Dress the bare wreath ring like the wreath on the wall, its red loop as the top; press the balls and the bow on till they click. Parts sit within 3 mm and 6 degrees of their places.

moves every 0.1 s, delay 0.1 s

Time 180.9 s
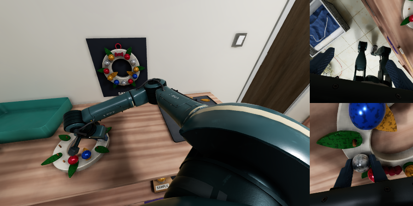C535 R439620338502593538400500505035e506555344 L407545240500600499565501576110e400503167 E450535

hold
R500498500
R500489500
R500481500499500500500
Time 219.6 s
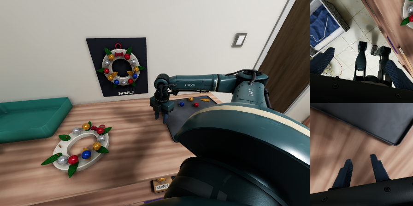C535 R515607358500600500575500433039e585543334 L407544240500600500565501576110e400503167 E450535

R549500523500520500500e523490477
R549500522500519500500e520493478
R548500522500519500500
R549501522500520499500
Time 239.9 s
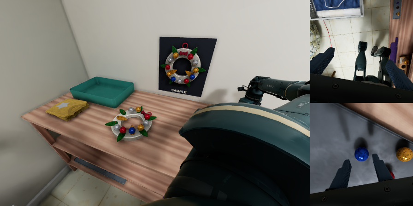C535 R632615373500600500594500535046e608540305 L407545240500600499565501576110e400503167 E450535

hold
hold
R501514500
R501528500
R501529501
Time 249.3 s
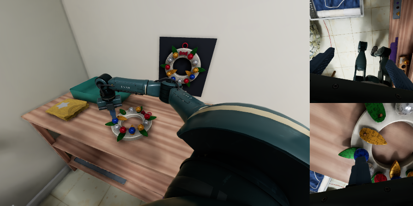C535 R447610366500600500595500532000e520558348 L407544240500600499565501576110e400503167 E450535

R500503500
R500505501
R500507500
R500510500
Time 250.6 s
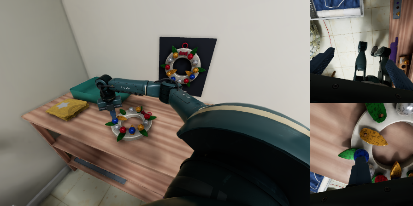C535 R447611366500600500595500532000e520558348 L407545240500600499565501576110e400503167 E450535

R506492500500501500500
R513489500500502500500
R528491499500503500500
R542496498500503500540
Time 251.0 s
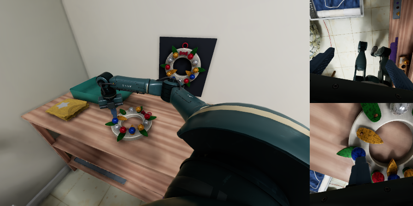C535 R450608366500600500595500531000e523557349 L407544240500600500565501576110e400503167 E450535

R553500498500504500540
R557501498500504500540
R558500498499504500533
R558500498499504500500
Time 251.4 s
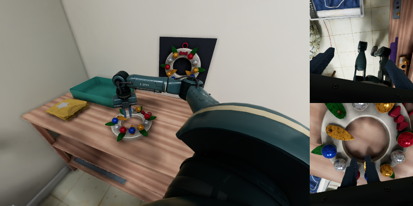C535 R470607365500600501597500526022e543556350 L407544240500600499565501576110e400503167 E450535

R558500498500504499500
R558501498500503499500
R558500498499503500500
R559500498499504500500
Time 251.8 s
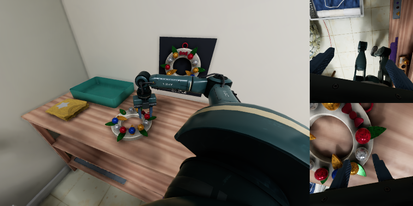C535 R495607364500600501598500520046e567551345 L407544240500600499565501576110e400503167 E450535

R559500499500504500500
R558501498500504500500
R558500498500504500500e539477465
R558500498500504499500e534479464
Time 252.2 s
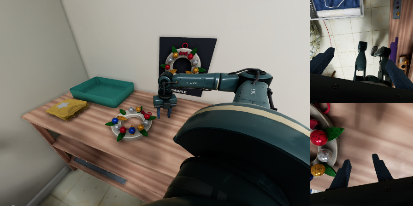C535 R519607363500600500599500515046e587542333 L407544240500600499565501576110e400503167 E450535

R559500498500504500500e530481462
R559501498500504500500e526483462
R558500498500504500500
R558500498500504499500
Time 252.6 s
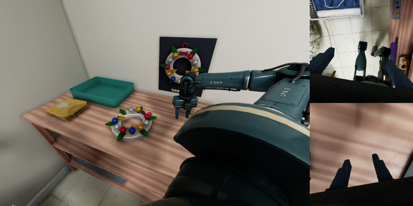C535 R544607362500600500600500509046e601534317 L407544240500600499565501576110e400503167 E450535

R559500498500504499500
R559500498500504500500
R559500498500504500500e510495471
R558500498500503500500e509499473
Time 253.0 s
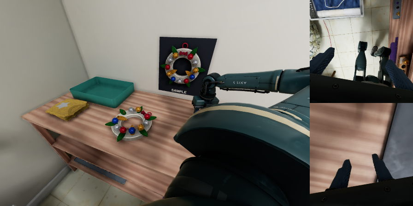C535 R569607362500600500600500503046e607528302 L407545240500600499565501576110e400503167 E450535

R558500498500503499500e507500477
R558500498500504499500e505500482
R558500498500504500500e504502486
R558500498500504500500e503503489
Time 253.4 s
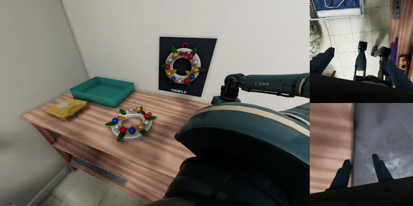C535 R590607361500600500600500499046e610527292 L407545240500600500565501576110e400503167 E450535

R559500498500504499500e503507492
R558500498500504499500
R558500498500504500500
R558500498500504500500
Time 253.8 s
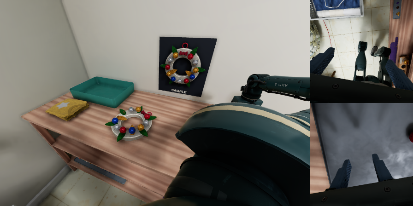C535 R618607360500600500600500492046e612530289 L407544240500600500565501576110e400503167 E450535

R558502498500503499500
R556505498500503499500
R548511498500504499500
R538515499500503499500
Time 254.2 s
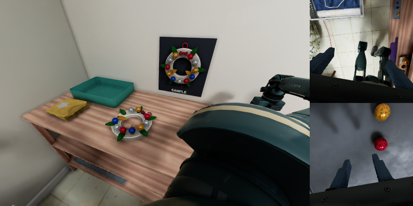C535 R642608359499600500599501487046e611535293 L407544240500600500565500576110e400503167 E450535

R524517500500502499500
R512515501
R504509501500501499500
hold
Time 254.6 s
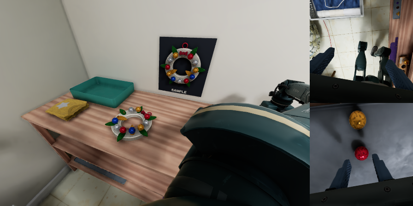C535 R654614358500600499599500484046e610542300 L407544240500600500565501576110e400503167 E450535

hold
hold
R500515499
R499528499
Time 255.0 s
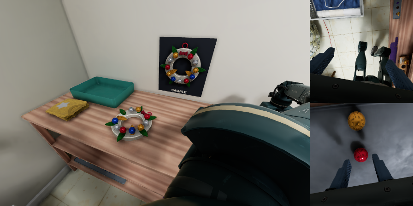C535 R654615358500600500599500483046e610543301 L407544240500600499565501576110e400503167 E450535

R499529500
R500520500
R500510500501500500500
hold
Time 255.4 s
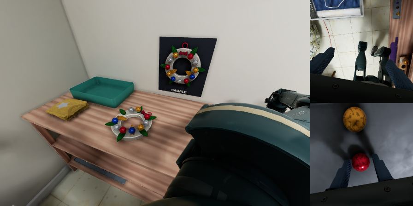C535 R654625358500600500599500483046e609548302 L407544240500600499565501576110e400503167 E450535

hold
R500499500500500500481
hold
R500500500
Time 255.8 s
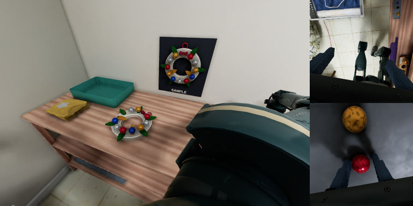C535 R654626358500600500599500483044e609549302 L407544240500600499565501576110e400503167 E450535

hold
hold
hold
R500490500e502497497
R499479500
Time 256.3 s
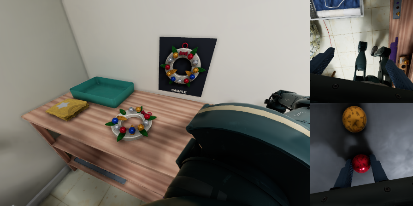C535 R654626358500600500599500483035e609549302 L407545240500600499565501576110e400503167 E450535

R497470500
R492466501500501500500
R479467503
R465472504500501500500
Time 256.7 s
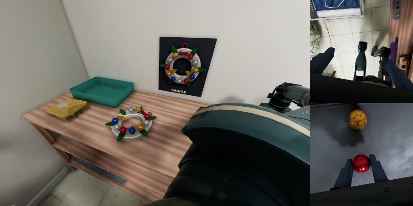C535 R652615358500600500598500483035e610542298 L407545240500600499565501576110e400503167 E450535

R454481506500501501500e502478484
R447490508500502501500e501485489
R444497509e500490495
R444500508499501501500
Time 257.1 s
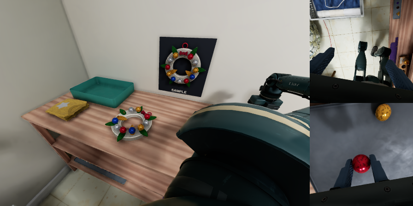C535 R634606361501600501598500481035e611532292 L407545240500600499565501576110e400503167 E450535

R444501508499501501500
R444500508
R444500508500501500500e496495510
R444500508500502500500e496498512
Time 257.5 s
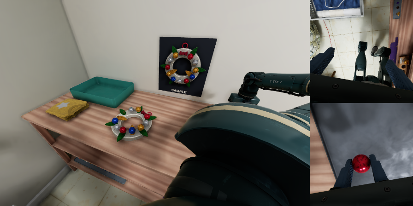C535 R614606364500600500598500479035e610528293 L407545240500600499565501576110e400503167 E450535

R444500508e495500516
R444500508500501501500
R444501508500501501500
R444500508
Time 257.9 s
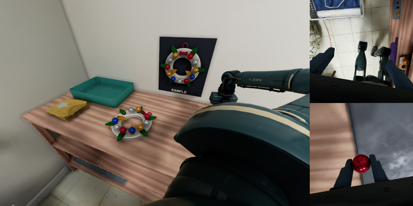C535 R590606367501600500597499478035e608527300 L407544240500600499565501576110e400503167 E450535

R444500508500501500500
R444500508500502500500e487512530
R444500508e485517532
R444500509500501501500
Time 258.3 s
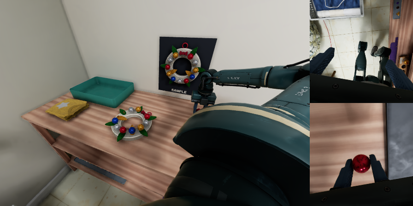C535 R564606371501600500597499476035e603529312 L407544240500600499565501576110e400503167 E450535

R444500508500501501500
R444500508500501500500
R444500508500501500500
R444500508500502500500
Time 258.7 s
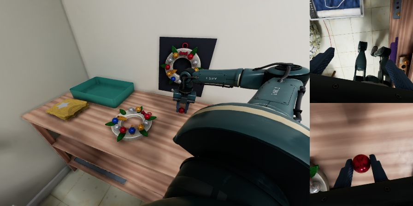C535 R540606375500600500597500474035e594537326 L407545240500600499565501576110e400503167 E450535

R445500508
R444500507
R444500507500501500500
R444500508
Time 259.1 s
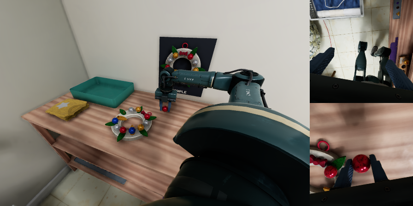C535 R516606378500600500596500472035e580546339 L407545240500600499565501576110e400503167 E450535

R444500508500501500500
R444500508
R444500508501501501500e448509514
R445500508501502501500e446505511
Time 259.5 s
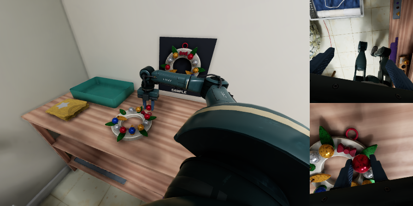C535 R493606381500600499596499471035e559555348 L407545240500600499565501576110e400503167 E450535

R445500508
R445501507500501500500
R450501507
R457502506501501500500
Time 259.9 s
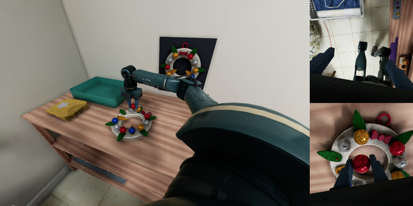C535 R469606385500600499595500469035e535557351 L407544240500600499565501576110e400503167 E450535

R469504505
R480506503
R490504502
hold
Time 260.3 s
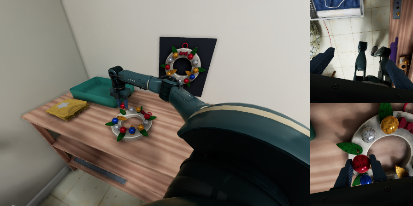C535 R455607387500600500595500468035e519556349 L407545240500600499565501576110e400503167 E450535

hold
hold
R501508503
R501516505
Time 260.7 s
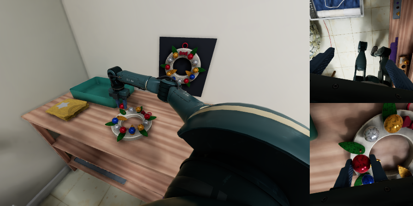C535 R454608387500600500595500468035e518556348 L407545240500600499565501576110e400503167 E450535

R501519504
R500515502
R501511500
R500508500
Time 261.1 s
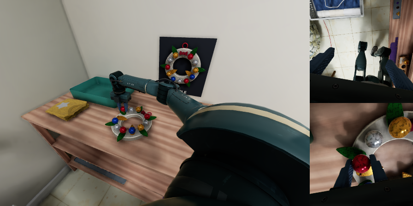C535 R455614388500600500595500468035e517559348 L407545240500600499565501576110e400503167 E450535

R500508500
R500508500
R500506500
hold
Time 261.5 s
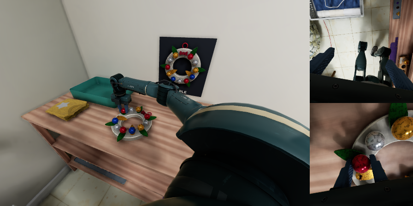C535 R455618388500600500595500468035e517560347 L407545240500600499565501576110e400503167 E450535

hold
hold
R500500500500500500510
R500500500500500500508
hold
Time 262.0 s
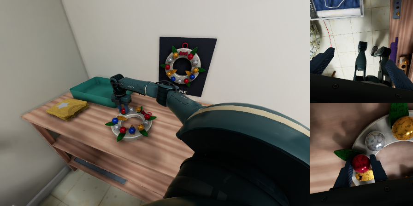C535 R455618388500600500595500468040e517561347 L407545240500600499565501576110e400503167 E450535

hold
R500497500
R500484500
R500471500
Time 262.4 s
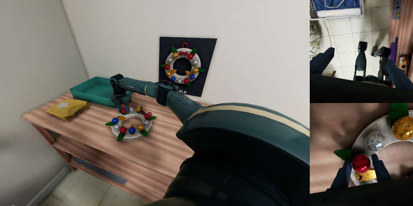C535 R455618388500600500595500468043e517560347 L407545240500600499565501576110e400503167 E450535

R500477500
R500491500
hold
R500500500500500500460
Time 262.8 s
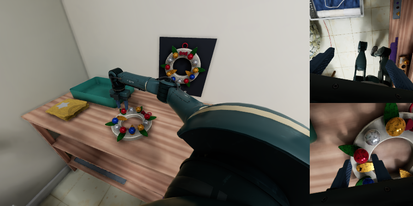C535 R455610388500600500595500468043e518557348 L407545240500600500565501576110e400503167 E450535

R500500500500500500460
R500500500500500500461
hold
R500500500
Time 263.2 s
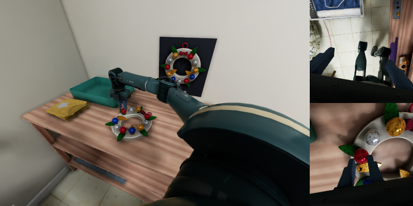C535 R455610388500600500595500468021e517557348 L407545240500600499565501576110e400503167 E450535

hold
hold
hold
hold
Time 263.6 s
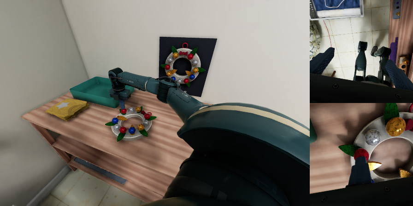C535 R455610388500600500595500468000e518557348 L407545240500600499565501576110e400503167 E450535

R500502500
R500505500
R500508500
R500510500
R501514500
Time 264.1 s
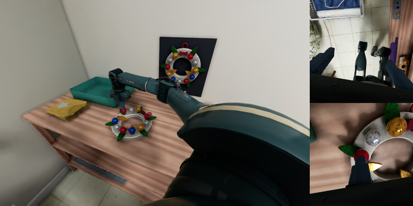C535 R454611389500600500595501468000e517558348 L407545240500600500565501576110e400503167 E450535

R501517500
hold
R501517500
hold
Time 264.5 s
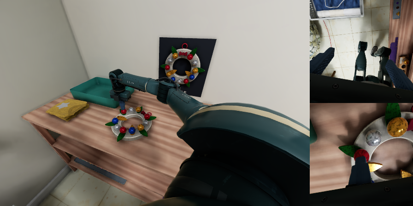C535 R454611389499600501595501468000e517558349 L407545240500600500565500576110e400503168 E450535

hold
R501506500
R501497500
R501495500
R501494499
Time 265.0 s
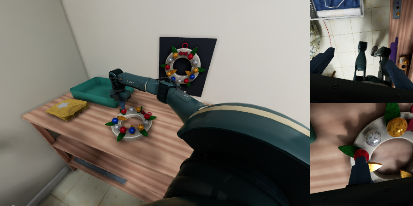C535 R455611389500600500595500468000e518557348 L407545240500600499565501576110e400503167 E450535

R505492499
R513489499
R528491499500501500500
R542496498501501499540
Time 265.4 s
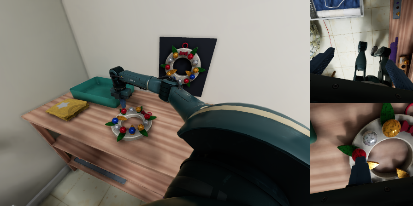C535 R457608388500600501595500468000e521556349 L407544240500600499565501576110e400503167 E450535

R552500498502501499540
R556501497502502499540
R558501497502502499533
R558500497502501499500
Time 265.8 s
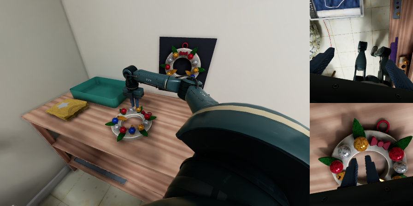C535 R477607387501600503594500466022e543556350 L407544240500600499565501576110e400503167 E450535

R558500497503501499500
R558500497503502499500
R557500497502502498500
R557500497502502498500
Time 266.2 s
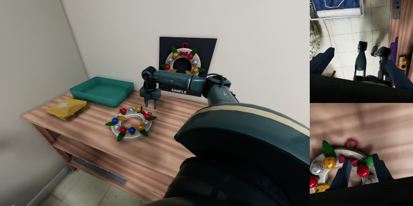C535 R502607386502600508593501464046e566552345 L407544240500600499565501576110e400503167 E450535

R557501497503501499500
R559501497503501499500
R559500497502502499500
R557500497502502499500
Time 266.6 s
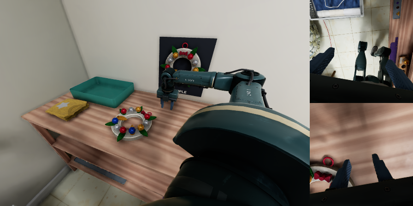C535 R526607384504599512593500462046e584544335 L407544240500600499565501576110e400503167 E450535

R557500497503502498500e529482469
R558500497503502498500e526483468
R558500498503501499500
R558500497503501498500
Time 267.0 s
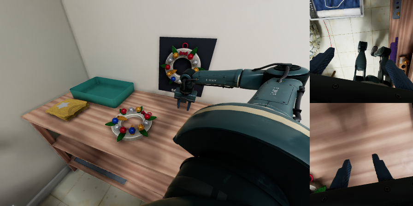C535 R550607383507599516591500460046e597535322 L407545240500600499565501576110e400503167 E450535

R558500497503502498500
R558500497502502499500
R558500497502502499500e512493473
R558499497503502498500e511496474
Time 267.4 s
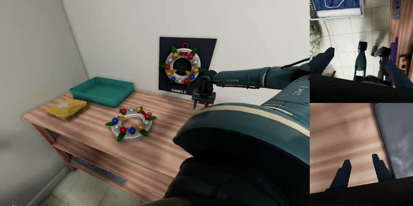C535 R575607382509598519591500458046e604528310 L407545240500600499565501576110e400503167 E450535

R557499497503501498500e509497477
R558499497503501498500e508498479
R558500497503502498500e507501482
R557500497503502499500e506504485
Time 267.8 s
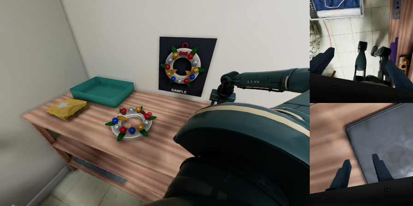C535 R599606380511597523590500456046e608527300 L407544240500600500565501576110e400503167 E450535

R557500497503501499500e505506488
R558500497503501498500e505510489
R558499497503502498500
R557500497503502498500
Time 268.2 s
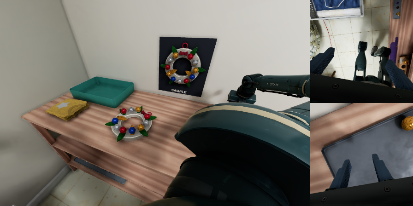C535 R624606379514595527589500454046e610530294 L407545240500600499565501576110e400503167 E450535

R558501497503502498500
R556504497503501498500
R548509497502501498500
R538514498502501498500
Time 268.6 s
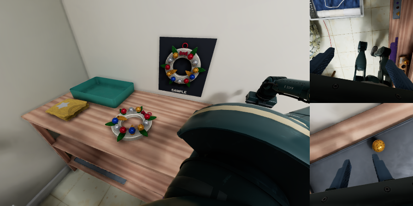C535 R648607378516594530588501452046e611536294 L407545240500600500565500576110e400503167 E450535

R524516500502501498500
R512514500
R503508500
hold
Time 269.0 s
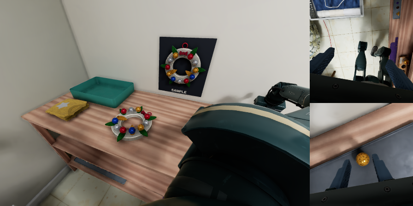C535 R659613377518593532587500451046e611543298 L407545240500600500565501576110e400503167 E450535

R500501500
hold
hold
R499514501
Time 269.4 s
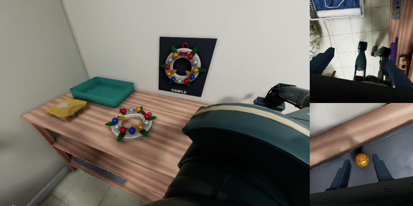C535 R659614377518593532587500451046e611544298 L407545240500600499565501576110e400503167 E450535

R499527501e498518505
R499528502
R500520501
R500510500
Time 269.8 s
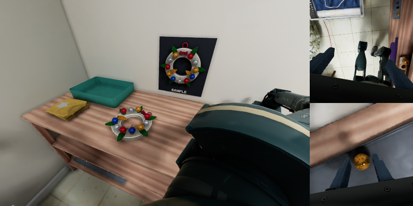C535 R659622377518593532587500451046e610549300 L407544240500600499565501576110e400503167 E450535

hold
hold
R500499500500501500481
hold
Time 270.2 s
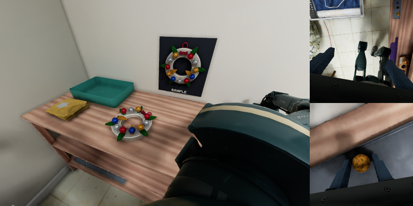C535 R659625377518593532587500451046e609550301 L407544240500600500565501576110e400503167 E450535

hold
hold
hold
hold
R500490500
